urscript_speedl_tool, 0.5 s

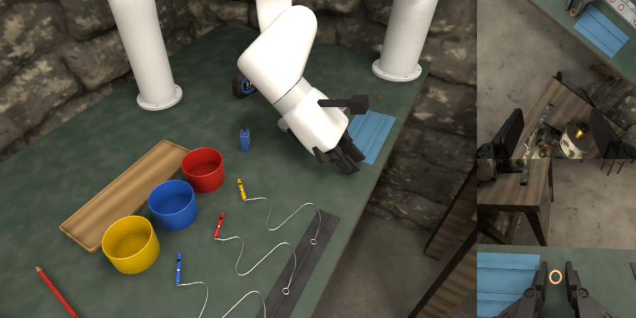R 176 442 446, 64 66 -39, -52 0 -85, 26. L 423 240 415, -15 99 -7, -5 7 100, 89. Camera 470, -6 69 72, 100 9 0

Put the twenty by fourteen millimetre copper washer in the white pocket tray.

speedl(in_tool([-0.001, 0.000, -0.002, 0.00, 0.00, 0.00]), a=5) # right
rq_move(209) # right
speedl(in_tool([0.000, 0.000, 0.000, 0.00, 0.00, 0.00]), a=5) # left
rq_move(0) # left
